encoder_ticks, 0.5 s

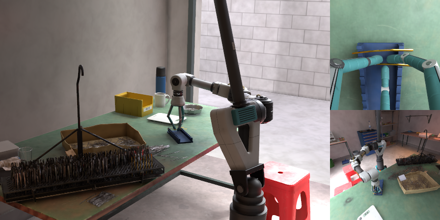R joints 104 39 -76 59 -99 98 -16, 758 -280 31, 0 0 -100, -82 -57 0, 11, tips 0 -12 200, 9 5 200, -11 7 200. Torso joints 135. Base. Camera -1056 1460 843, 71 -65 -27, -67 -74 1
3230,2495,1182,2715,925,3159,1861,11,0,-12,200,9,5,200,-11,7,200,135,0,0,2048

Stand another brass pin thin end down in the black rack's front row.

3236,2500,1185,2721,929,3164,1859,12,0,-12,200,11,6,200,-11,6,199,135,0,0,2048
